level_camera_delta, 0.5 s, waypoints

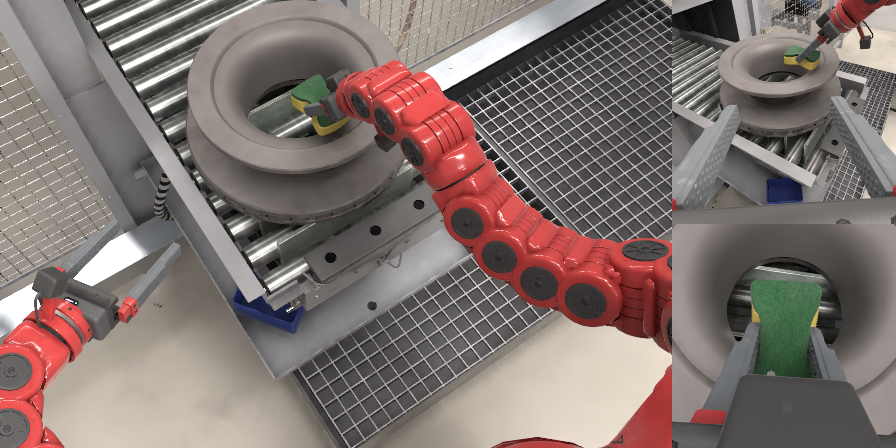R -36 932 729, -39 76 52, 80 0 60, 40. L -255 771 387, 39 32 86, 92 -5 -40, 80. Camera 1868, -1 88 47, 100 1 0

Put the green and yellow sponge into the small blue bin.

R498518484500505500498 L501500499500501500500
